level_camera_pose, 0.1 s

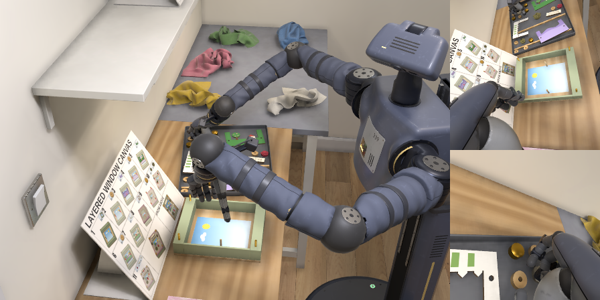R -109 1149 1632, 0 100 0, -78 0 62, 19, tips 17 23 107, 17 71 107, 6 44 75, -10 40 66, -22 39 59. L -29 853 956, 19 97 -18, 31 -23 -92, 96, tips 15 12 123, 21 -106 124, 4 -106 125, -13 -107 122, -28 -104 102. Base. Camera 1165, -1 59 81, 100 2 0
R473787658500600500422500562019t500500500i500500500m500500500r500500500l500500500 L493713489519597482531477408096t500500500i500500500m500500500r500500500l500500500 B500500500

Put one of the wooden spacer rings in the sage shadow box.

R473789658500600500422500562019i501500501r499500501
